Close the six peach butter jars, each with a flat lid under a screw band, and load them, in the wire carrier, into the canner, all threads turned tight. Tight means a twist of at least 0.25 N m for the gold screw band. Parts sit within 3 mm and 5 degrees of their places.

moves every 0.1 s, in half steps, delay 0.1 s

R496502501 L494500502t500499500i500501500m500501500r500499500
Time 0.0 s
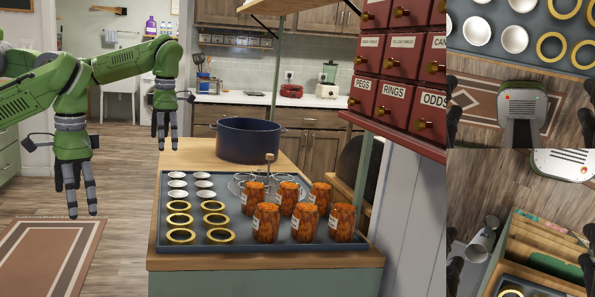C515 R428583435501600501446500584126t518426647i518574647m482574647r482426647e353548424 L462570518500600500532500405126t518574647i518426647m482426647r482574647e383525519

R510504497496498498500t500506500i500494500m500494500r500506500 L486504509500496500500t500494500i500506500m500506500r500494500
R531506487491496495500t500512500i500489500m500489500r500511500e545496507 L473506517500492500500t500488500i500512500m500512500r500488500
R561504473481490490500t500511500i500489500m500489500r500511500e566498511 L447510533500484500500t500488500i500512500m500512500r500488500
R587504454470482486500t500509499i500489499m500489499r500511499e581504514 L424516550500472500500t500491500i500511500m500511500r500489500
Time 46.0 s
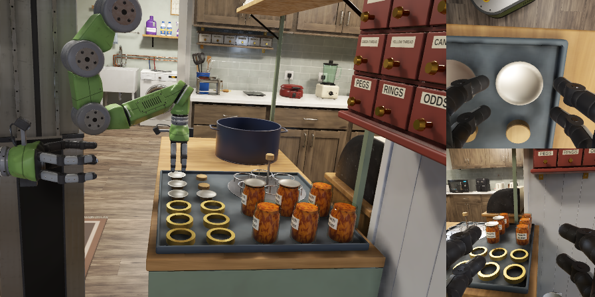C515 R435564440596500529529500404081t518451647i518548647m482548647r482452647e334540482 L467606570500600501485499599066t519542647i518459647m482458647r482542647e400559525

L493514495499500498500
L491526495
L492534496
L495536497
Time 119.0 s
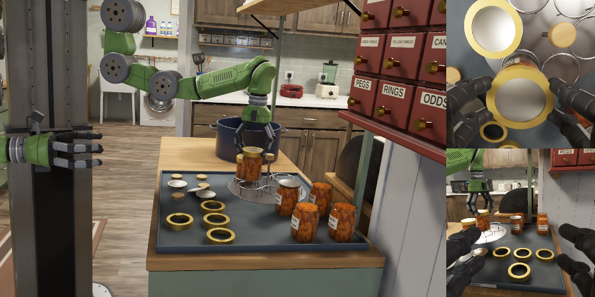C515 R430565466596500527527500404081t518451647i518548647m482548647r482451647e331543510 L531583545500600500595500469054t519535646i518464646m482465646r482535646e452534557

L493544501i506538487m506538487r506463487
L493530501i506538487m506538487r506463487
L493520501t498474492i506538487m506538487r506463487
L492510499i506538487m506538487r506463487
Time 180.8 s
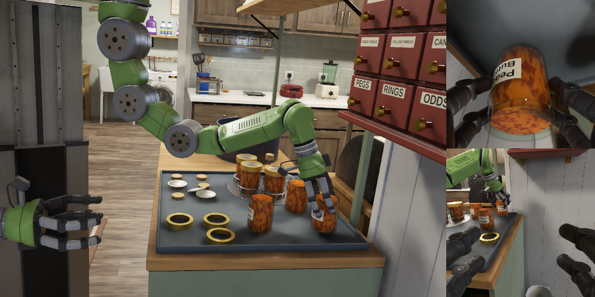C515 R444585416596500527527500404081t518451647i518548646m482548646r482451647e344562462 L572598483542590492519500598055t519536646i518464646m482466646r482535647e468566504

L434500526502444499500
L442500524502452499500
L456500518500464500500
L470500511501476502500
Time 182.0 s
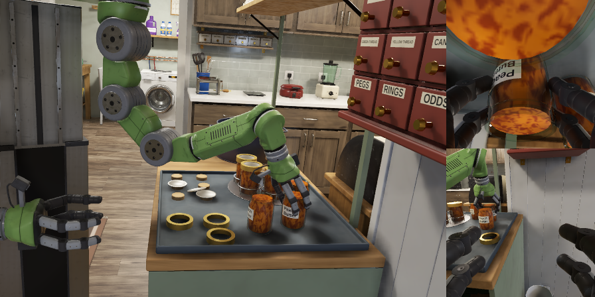C515 R444585416596500527527500404081t518451647i518548646m482548646r482451647e344562462 L557602491542590512472500596055t519536646i518464646m482466646r482535647e458571504

hold
L496496501
hold
hold
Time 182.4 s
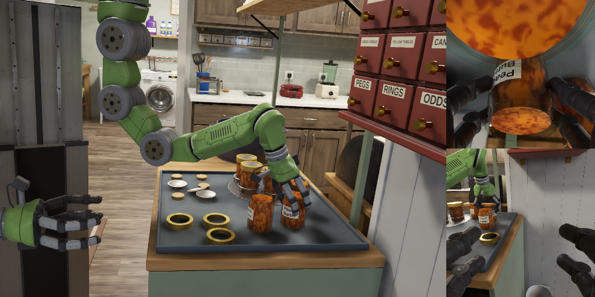C515 R445585416596500527527500404081t518451647i518548646m482548646r482451647e344562461 L557602491541590512472500596055t519536646i518464646m482466646r482535647e458571504

hold
L496498501t500488498i500518496m500517496r500483496
Lt500495499i500508499m500507499r500493499
Lt500501500i500499500m500499500r500501500
Lm500499500r500501500
Lt500502500i500499500m500499500r500502500
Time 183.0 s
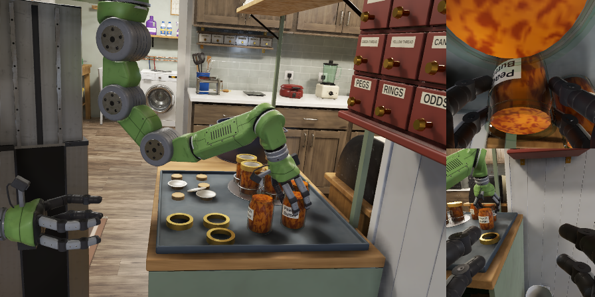C515 R444585416596500527527500404081t518451647i518548646m482548646r482451647e344562461 L557602491542590512472500596058t519537646i518463647m482464647r482536647e458571504

Lt500502500i500498500m500498500r500502500
Lt500505500i500496500m500496500r500505500
Lt500510500i500489500m500488500r500510500
Li500490500m500488500r500510500
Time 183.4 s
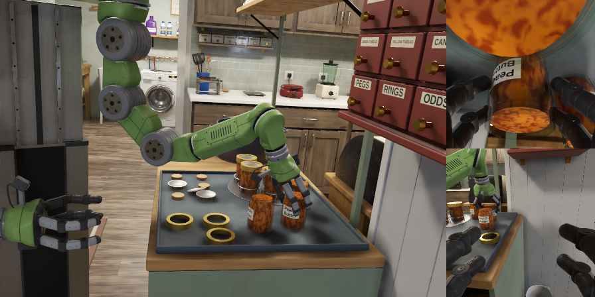C515 R444585416596500527527500404081t518451647i518548646m482548646r482451647e344562461 L557602491542590512472500596065t519541646i518460647m482461647r482540647e458571504

Li500493500m500492500
hold
Lt499501500
L494500499
L494498499
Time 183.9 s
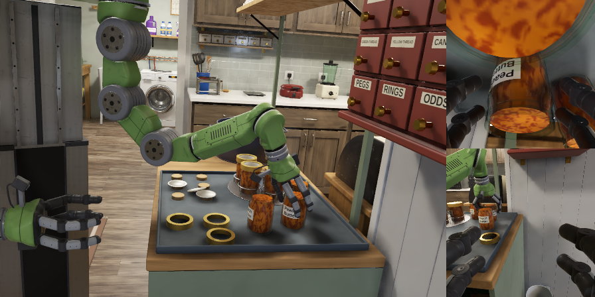C515 R444585416596500527527500404081t518451647i518548646m482548646r482451647e344562461 L557602491542590512472500596081t518548646i518452647m482452647r482548647e458571504

L494494499
L494488499
L494480499
L494466499500502503500
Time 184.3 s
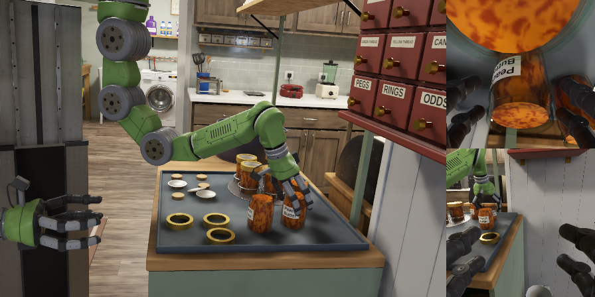C515 R444585416596500527527500404081t518451647i518548646m482548646r482451647e344562461 L557599491542590512472500596081t518548646i518452647m482452647r482548647e458570504

L491450502498506507500
L486434511499520511500
L478424518498536517500
L465444529499558521500
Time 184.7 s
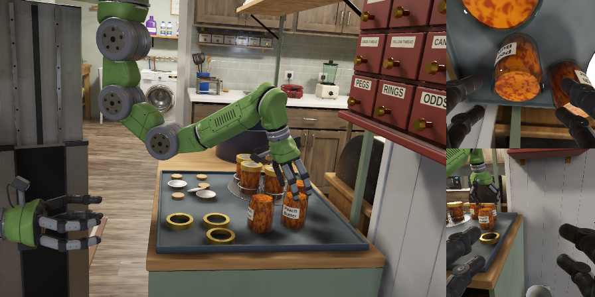C515 R444585416596500527527500404081t518451647i518548646m482548646r482451647e344562461 L555588492537593507482500598081t518548646i518452647m482452647r482548647e461566504

L453476541502580524500
L446496547506592523500
L443502547509594524500
L428512541511578522500
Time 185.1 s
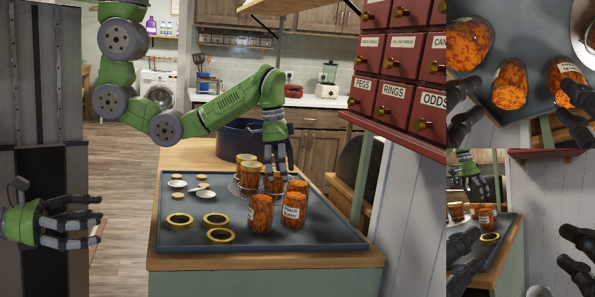C515 R444585416596500527527500404081t518451647i518548646m482548646r482451647e344562461 L544583501518598491549499587081t518548646i518452647m482452647r482548647e460556511

L411520534514556520500
L420538522514534517500
Re500500497 L441554513514520514500e491496502
L464552506510510510500
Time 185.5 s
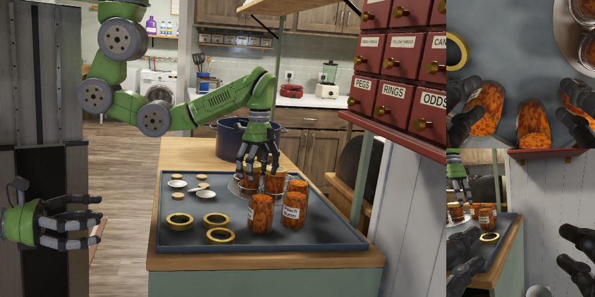C515 R444585416596500527527500404081t518451647i518548646m482548646r482451647e344562461 L529590507504600497572499569081t518548646i518452647m482452647r482548647e450553512

L478536502505504506500
L488520502504502505500
hold
L492500499
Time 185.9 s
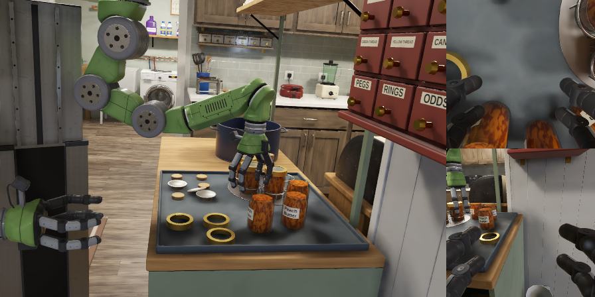C515 R445585416596500527527500404081t518451647i518548646m482548646r482451647e344562461 L527595507500600500574500568081t518548646i518452647m482452647r482548647e449553512

hold
hold
R496494498 L494494499
R496480498e500478497 L496480501e531482503
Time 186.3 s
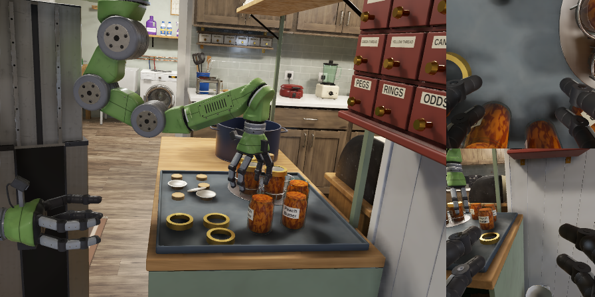C515 R444585416596500527527500404081t518451647i518548646m482548646r482451647e344562461 L527595507500600500574500568081t518548646i518452647m482452647r482548647e448553512

R496466498e502458496 L496466501e531464503
R494454499e502448496 L493454501e531452503
R494448499e499448498 L492446499e531450503
R494444499e499448498 L492442499e533450502
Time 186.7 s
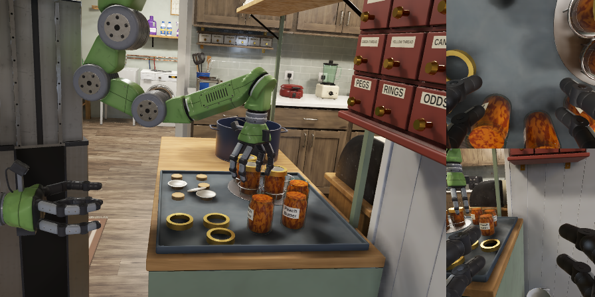C515 R444575416596500527527500404081t518451647i518548646m482548646r482451647e344552462 L527584507500600500574500568081t518548646i518452647m482452647r482548647e448543512

R495448497e500452497 L494448499e533454502
R495458497e502456496 L494458499e533458502
R496468498e502458493 L494468499e531464503
R496484498e502470493 L494482499e531478503
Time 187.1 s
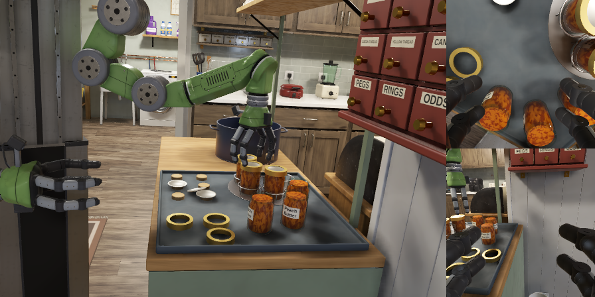C515 R444565416596500527527500404081t518451647i518548646m482548646r482451647e344544462 L527575507501600500574499568081t518548646i518452647m482452647r482548647e448535512

R496496498
hold
hold
hold
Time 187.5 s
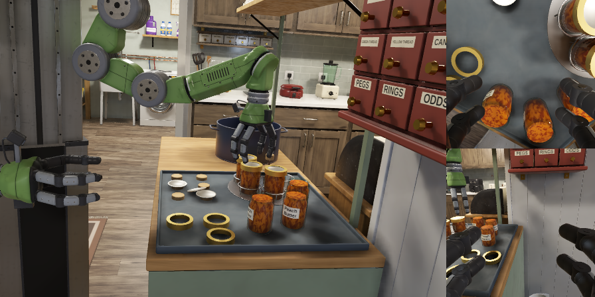C515 R444564416596500527527500404081t518451647i518548646m482548646r482451647e344541461 L527574507500600500574500568081t518548646i518452647m482452647r482548647e448532512

L491502502
L490506516500494500500
L485512536500488500500
L477520566500480500500
L464528592500472500500
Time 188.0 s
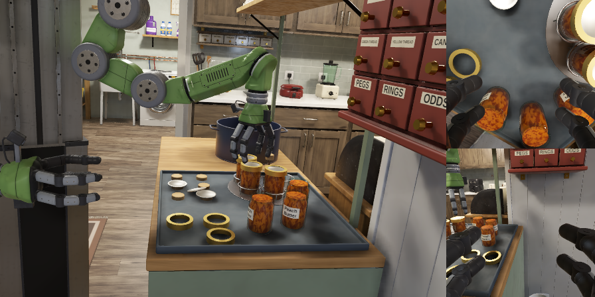C515 R444564416596500527527500404081t518451647i518548646m482548646r482451647e344541461 L526575513500600500569500572081t518548646i518452647m482452647r482548647e446534514

L444534598500468500500
L422536590500468500500
L404538572502470499500
L392542555502470499500
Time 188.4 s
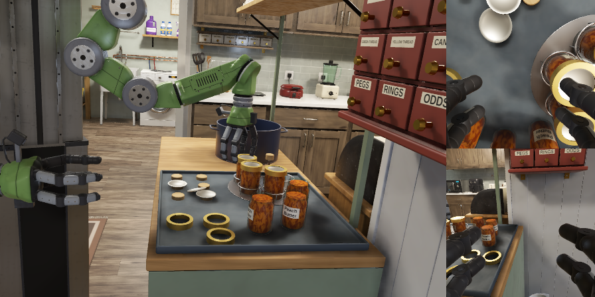C515 R445564416596500527527500404081t518451647i518548646m482548646r482451647e344541461 L514582533501600499551500586081t518548646i518452647m482452647r482548647e432539515

L389552545501470502500
L391560541501468502500
L394564538501466502500
L396564534500464503500
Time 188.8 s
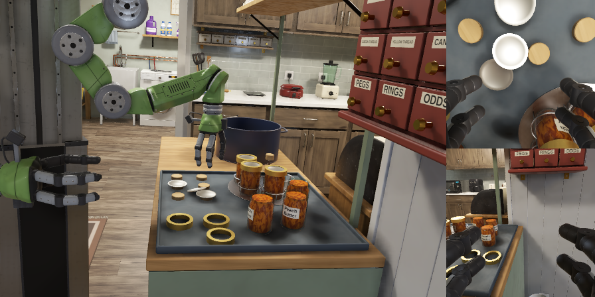C515 R444564416596500527527500404081t518451647i518548646m482548646r482451647e344541461 L491593543502600499529500596081t518548646i518452647m482452647r482548647e415544508

L405556524501466502500
L419548515501472502500
L440534508501480502500
L461522503501486502500
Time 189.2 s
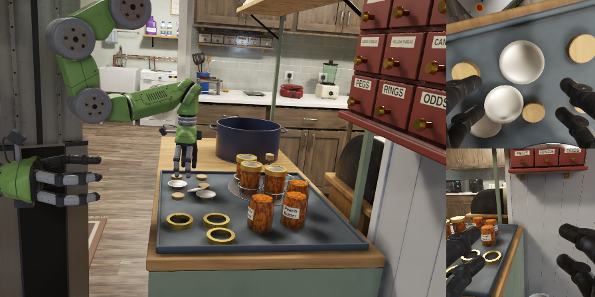C515 R444564416596500527527500404081t518451647i518548646m482548646r482451647e344541461 L473603548501600499506501600081t518548646i518452647m482452647r482548647e407545497

L480512501
hold
hold
hold
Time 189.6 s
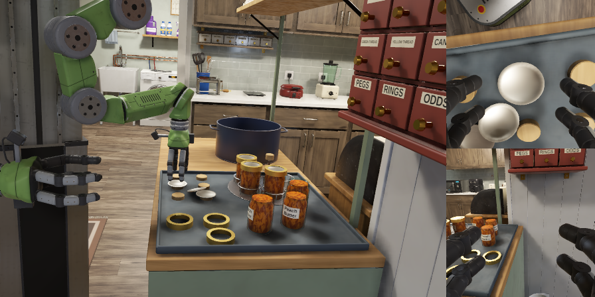C515 R444564416596500527527500404081t518451647i518548646m482548646r482451647e344541461 L470605548501600500502500600081t518548646i518452647m482452647r482548647e406545496

hold
hold
L493502501
L493504501
hold
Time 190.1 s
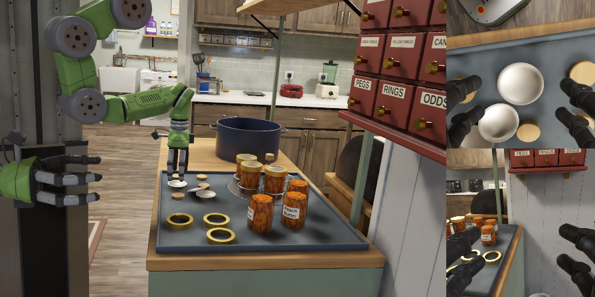C515 R444564416596500527527500404081t518451647i518548646m482548646r482451647e344541461 L470605548501600500502500600081t518548646i518452647m482452647r482548647e406544496

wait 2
Lt500495500i500505500m500504500r500495500
hold
Li500505500m500504500
Lt500497500i500504500m500504500r500496500
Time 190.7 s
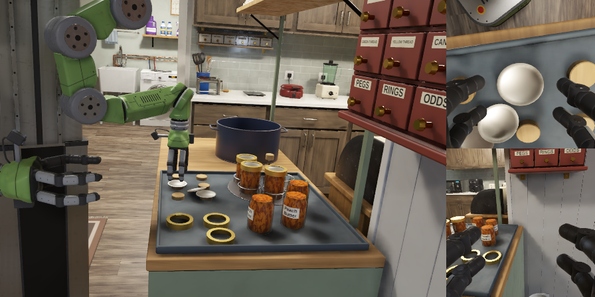C515 R444564416596500527527500404081t518451647i518548646m482548646r482451647e344541461 L470605548501600500502500600073t518544646i518455647m482455647r482545647e406545496

Lt500494500i500510499m500510499r500490499
Lt500498500i500502500m500502500r500498500
Lt500494500i500509499m500508499r500492499
Lt500502500i500497500m500497500r500503500
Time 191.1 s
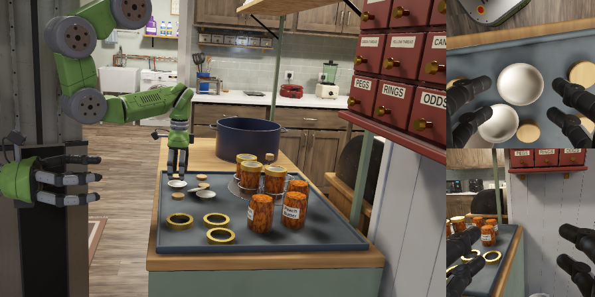C515 R444564416596500527527500404081t518451647i518548646m482548646r482451647e344541461 L470605548501600500502500600060t518539646i518463646m482462646r482537646e406545496

Lr500503500
Lt500503500
hold
hold
L494518499
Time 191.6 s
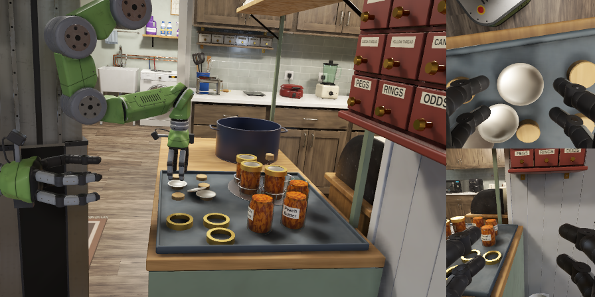C515 R444564416596500527527500404081t518451647i518548646m482548646r482451647e344541461 L470605548501600500502500600066t518541646i518459646m482459646r482541646e406545496

L494544499500498500500
L494550499
L494534499
L494516499
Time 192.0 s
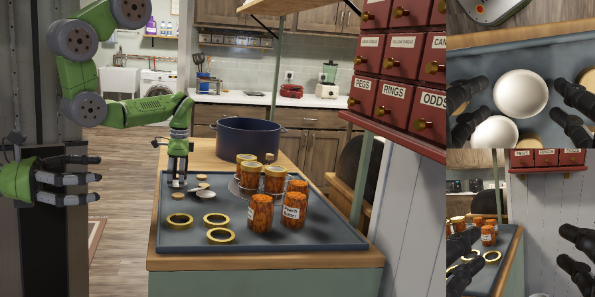C515 R444564416596500527527500404081t518451647i518548646m482548646r482451647e344541461 L470613548500600500501500600066t518541646i518459646m482458646r482541646e406547496

L494508499
Re500496497 Le526524528
hold
hold
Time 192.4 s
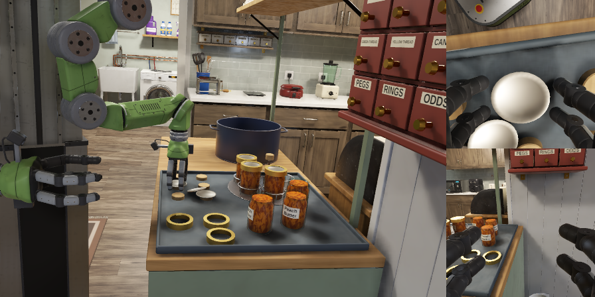C515 R444564416596500527527500404081t518451647i518548646m482548646r482451647e344540461 L470614548500600500501500600066t518541646i518459646m482458646r482541646e406548496

hold
L494504499
Lt500494500i500506500m500506500r500494500
Lt500489500i500511500m500511500r500489500
Lt500488500i500512500m500512500r500488500
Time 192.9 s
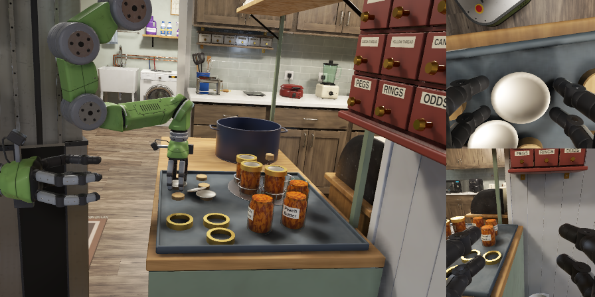C515 R444564416596500527527500404081t518451647i518548646m482548646r482451647e344540461 L470614548500600500501500600065t518541646i518460646m482459646r482541646e406548496

Lt500498500i500503500m500503500r500497500
Lt500499500i500503500m500503500r500497500
Lr500497499
hold
Lm500503499
L496500501
L496496501
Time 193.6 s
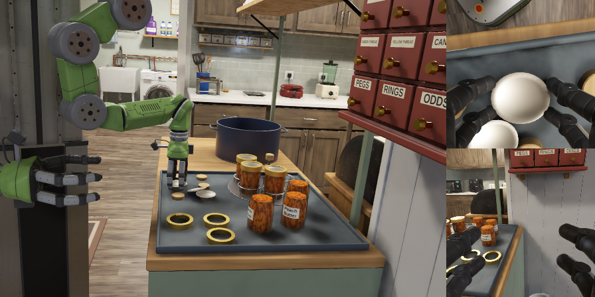C515 R444564416596500527527500404081t518451647i518548646m482548646r482451647e344540461 L470614548500600500501500600051t518534647i518466647m482466647r482534646e406548496

L494490499
L494484499
L494486499
L494494499
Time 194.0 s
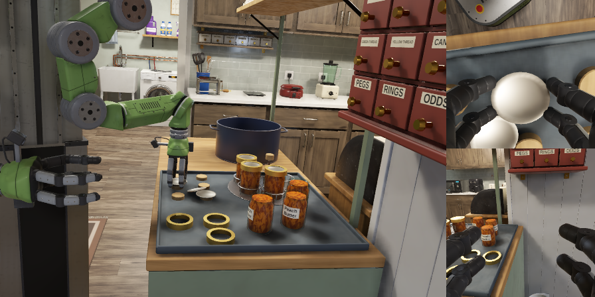C515 R444564416596500527527500404081t518451647i518548646m482548646r482451647e344540461 L470611548500600500501500600051t518534647i518467647m482466646r482534646e406547496

hold
hold
L504486499500504500500
L516470494500510500500
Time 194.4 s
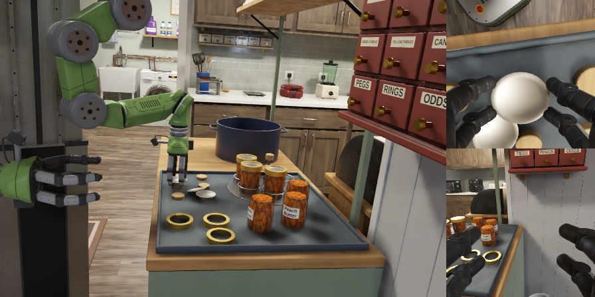C515 R444564416596500527527500404081t518451647i518548646m482548646r482451647e344540461 L470610548500600500502500600051t518534647i518467647m482466646r482534646e406547497

L545458486500524500500
L576450476500536500500
L594446466498540501500
L599446460498538501500
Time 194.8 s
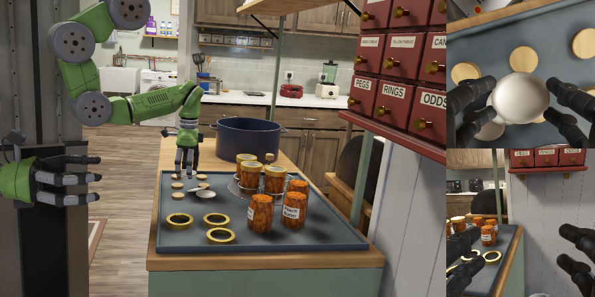C515 R444564416596500527527500404081t518451647i518548646m482548646r482451647e344540461 L483600544500600501522499598051t518534647i518467647m482466646r482534646e413547507

L600444454499536498500
L599446450499534498500
L597456441499532498500
L595468432499532498500
